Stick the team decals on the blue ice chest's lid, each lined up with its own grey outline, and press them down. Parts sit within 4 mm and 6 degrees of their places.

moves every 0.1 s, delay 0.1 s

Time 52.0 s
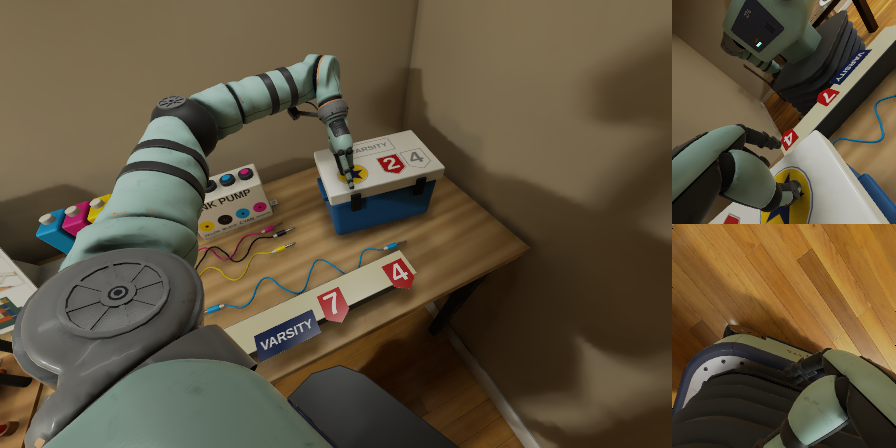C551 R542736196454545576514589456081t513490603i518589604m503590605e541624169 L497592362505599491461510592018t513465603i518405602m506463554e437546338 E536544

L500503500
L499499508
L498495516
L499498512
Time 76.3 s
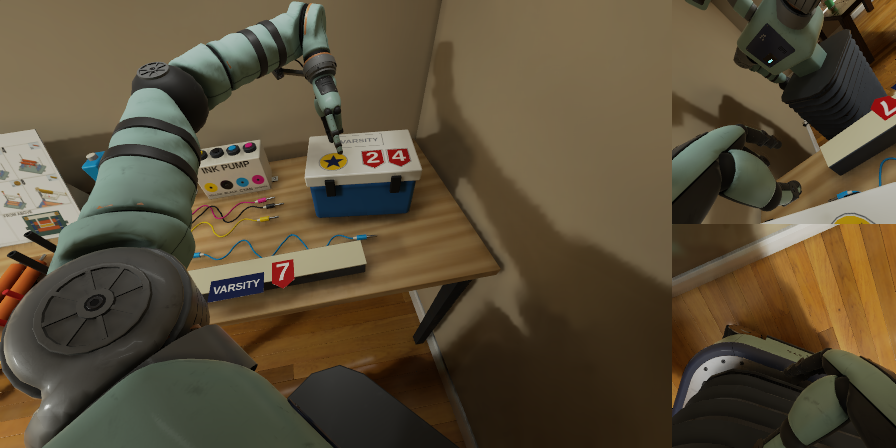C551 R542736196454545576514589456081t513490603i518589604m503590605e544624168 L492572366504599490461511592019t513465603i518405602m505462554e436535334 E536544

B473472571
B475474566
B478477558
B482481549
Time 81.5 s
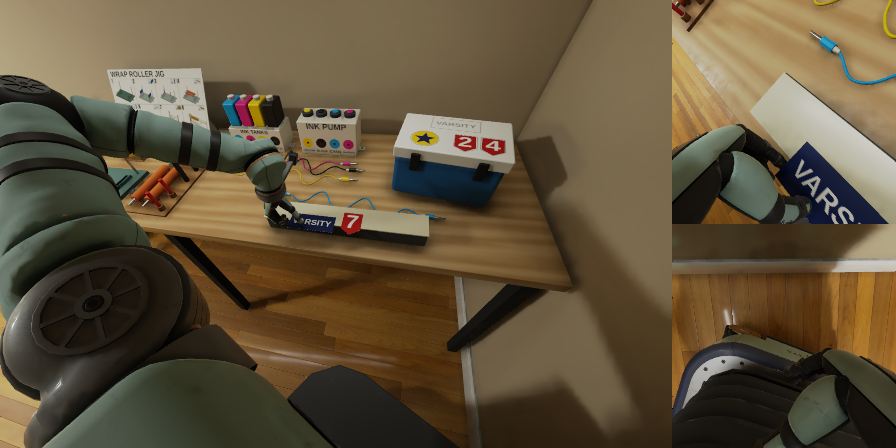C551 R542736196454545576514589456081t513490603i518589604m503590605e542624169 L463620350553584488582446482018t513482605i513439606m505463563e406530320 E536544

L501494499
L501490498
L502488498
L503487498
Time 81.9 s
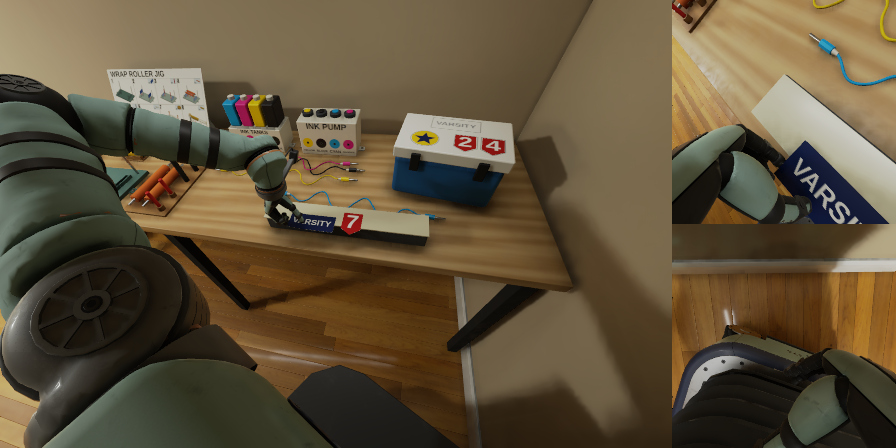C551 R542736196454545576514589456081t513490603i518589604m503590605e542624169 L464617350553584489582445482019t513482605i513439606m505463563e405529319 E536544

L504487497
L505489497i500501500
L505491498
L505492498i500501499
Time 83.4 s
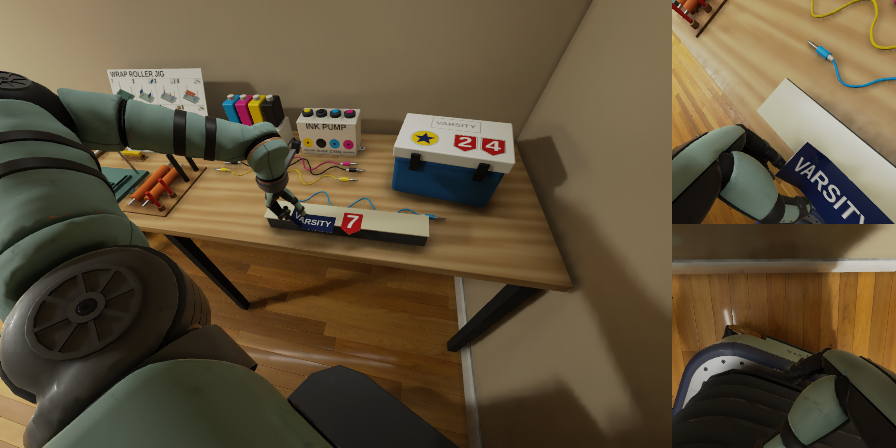C551 R542736196454545576514589456081t513490603i518589604m503590605e542624169 L466612349553584488582445482018t513482605i512440605m505463563e405528318 E536544

hold
L501499498t500497500i501499501
Lt500494500
Li500499500
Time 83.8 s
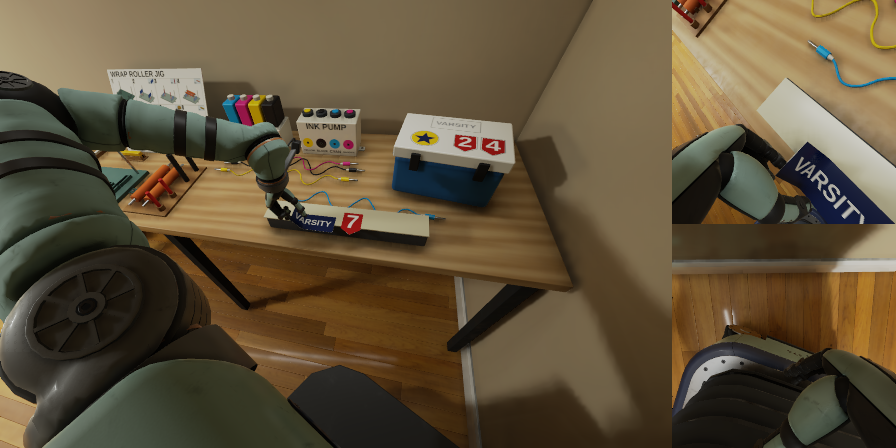C551 R542736196454545576514589456081t513490603i518589604m503590605e542624169 L466612349553584489582446482016t513480605i513439606m505463563e405528319 E536544

L501498499t500495500
Lt500495500
Lt500495500
Lt500495500
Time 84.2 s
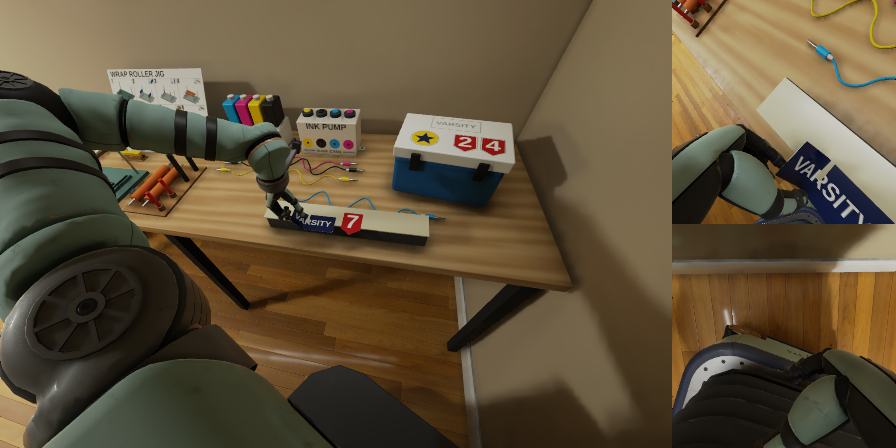C551 R542736196454545576514589456081t513490603i518589604m503590605e542624169 L466612349553584489582445482011t513474605i513438605m505463563e405528319 E536544

Lt500495500
Lt500495500
Lt500495500
Lt500495500
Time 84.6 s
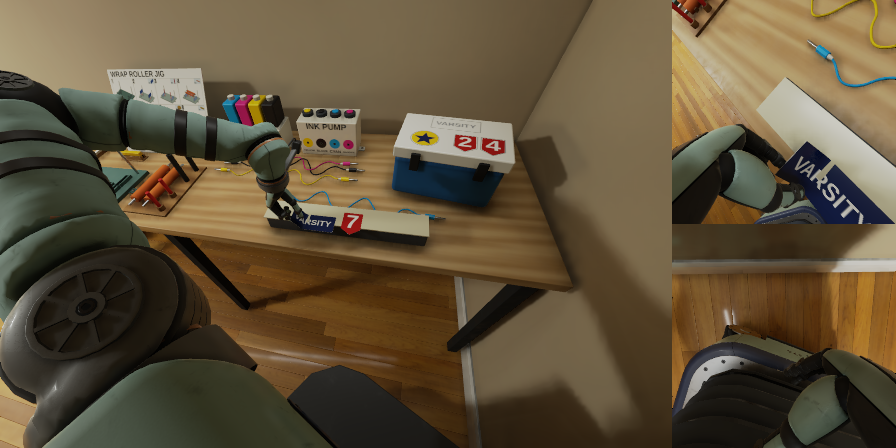C551 R542736196454545576514589456081t513490603i518589604m503590605e542624169 L466612349553584489582445482005t513469605i513438605m505463563e405528319 E536544

Li500501500
L499499499t500496498i501506499m500500499
L497500499t501490495i502512497m500500497
L496501500t501485492i502517495
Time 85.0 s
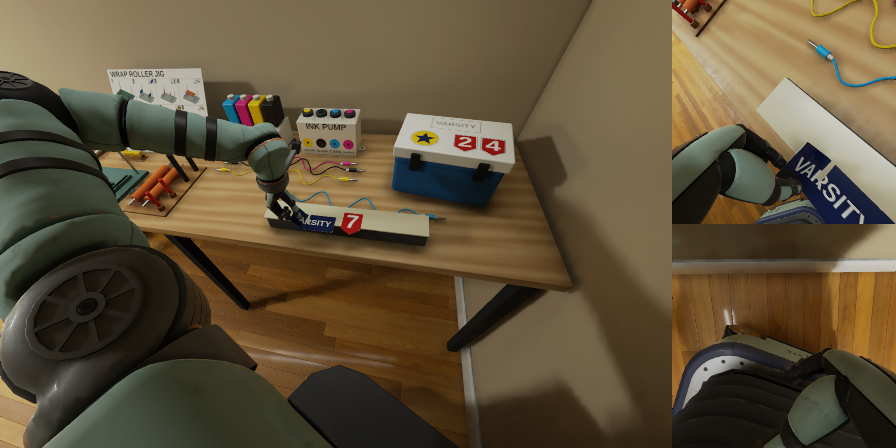C550 R542736196454545576514589456081t513490603i518589604m503590605e542624169 L466613349553584488582445482000t513463604i513442605m505463562e405528319 E536544

L496501500t501488494m500500497
L497501500t501491496i501510497m500500497
L497500500
L498499499t501491496i501510497m500500497
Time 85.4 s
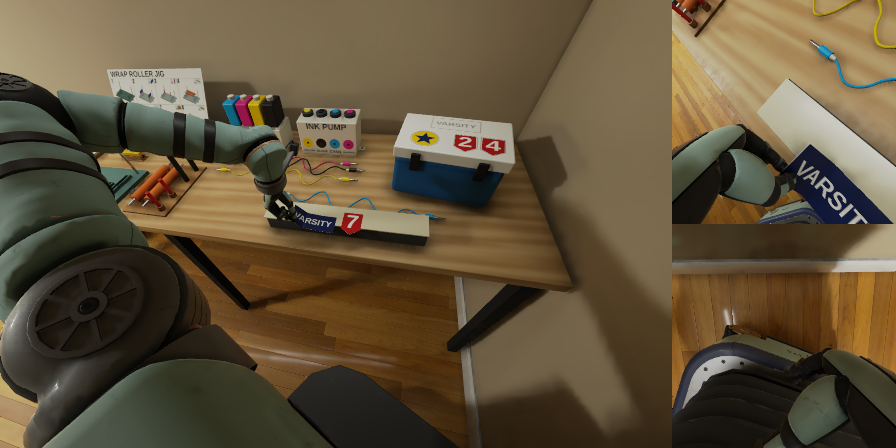C551 R542736196454545576514589456081t513490603i518589604m503590605e542624169 L464614350553584488582445482000t514457601i514449603m506463558e404529318 E536544

hold
Lt501490496m500500497
Li502511497
Lm500500498
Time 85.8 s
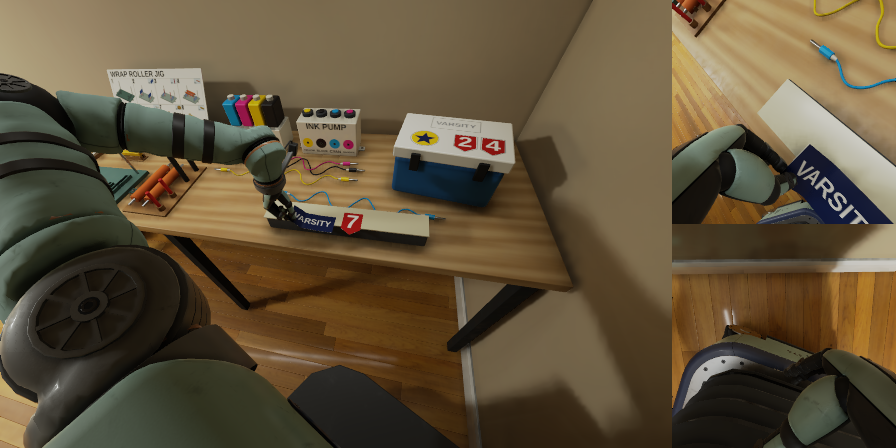C551 R542736196454545576514589456081t513490603i518589604m503590605e542624169 L464614350553584489582445482000t513457602i513449604m506463555e404529318 E536544

Lt501489495i502512496m500499498
Li502513495
hold
hold
L501494498
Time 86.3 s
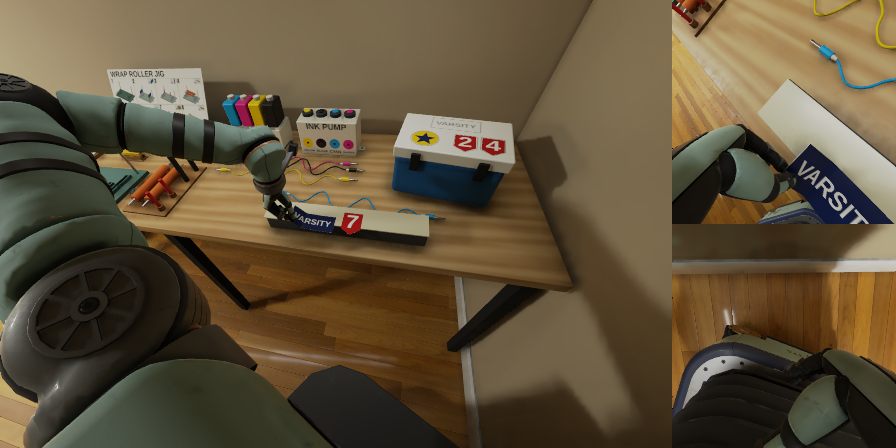C551 R542736196454545576514589456081t513490603i518589604m503590605e542624169 L464614350553584489582445482000t514457602i514449604m506462553e404529318 E536544

L503488498
L507482497499500500500
L511477496
L514473496500500501500
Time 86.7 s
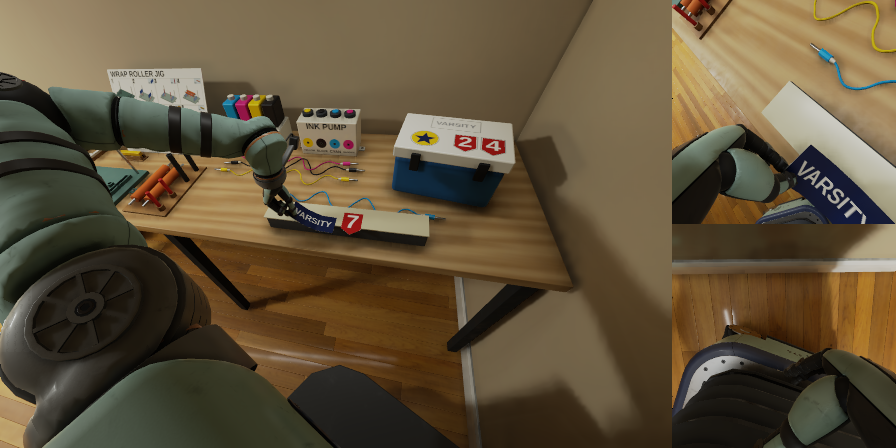C551 R542736196454545576514589456081t513490603i518589604m503590605e542624169 L467607349553584488582445483000t514457602i514449604m506462553e404527317 E536544

L516472496501500502500
L518471495501500502500
L518469495500500502500
L516468495500500502500
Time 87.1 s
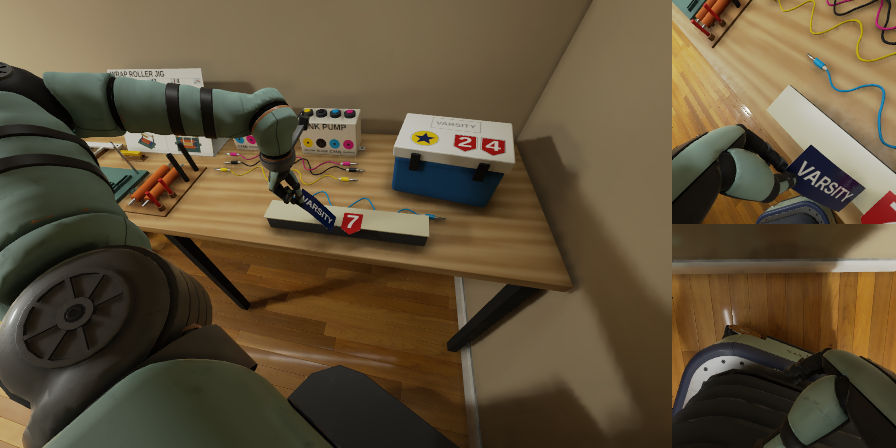C551 R542736196454545576514589456081t513490603i518589604m503590605e542624169 L474595347551585489584448482000t514457602i514449604m506462553e407525319 E536544

L513468496501500502500
L508467497
L503465498
L500465499
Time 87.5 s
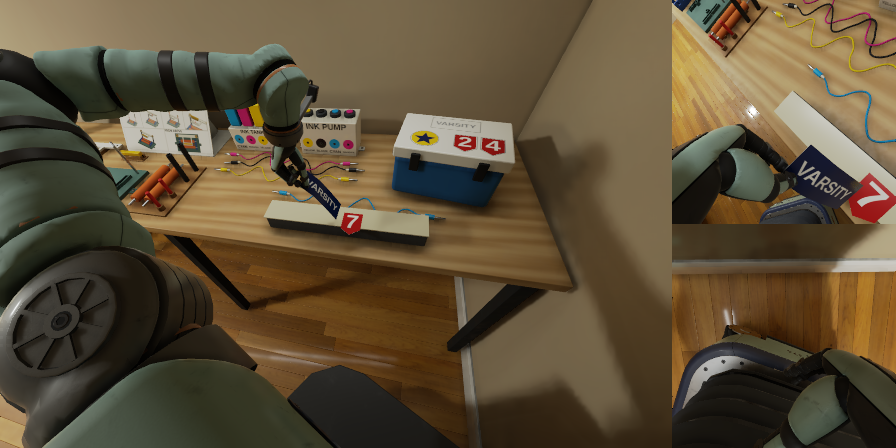C551 R542736196454545576514589456081t513490603i518589604m503590605e541624169 L478581347549586490585450482000t514457602i514449604m506462553e408523319 E536544

L500468499
L500479499
hold
hold
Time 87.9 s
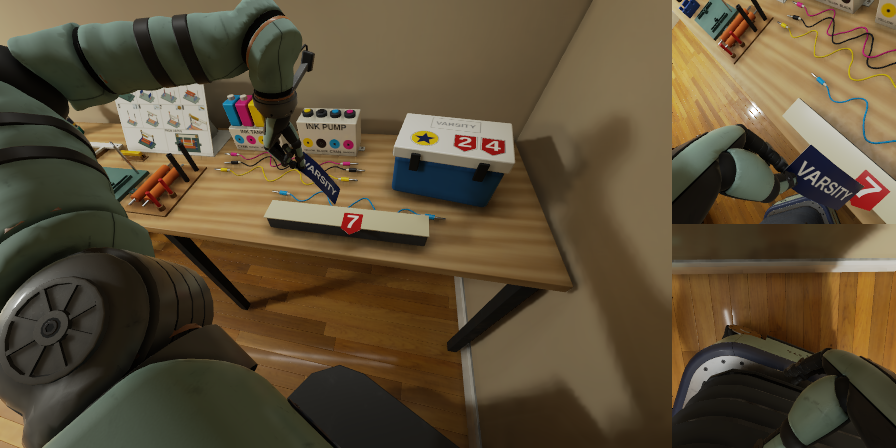C550 R542736196454545576514589456081t513490603i518589604m503590605e542624169 L478572347549586490584450482000t514457602i514449604m506462553e408521319 E536544

hold
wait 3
L500499499
hold
hold
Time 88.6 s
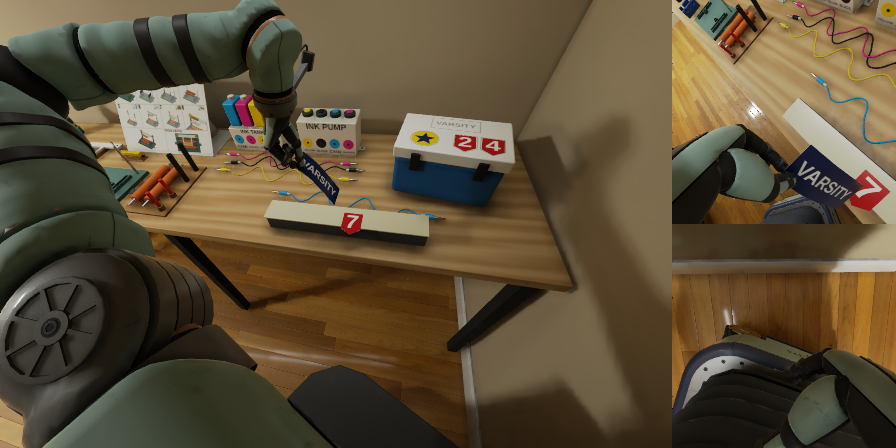C550 R542736196454545576514589456081t513490603i518589604m503590605e542624169 L478572347549586489585450482000t514457602i514449604m506462553e408521319 E536544

hold
B501501497
B505504488
B511509475
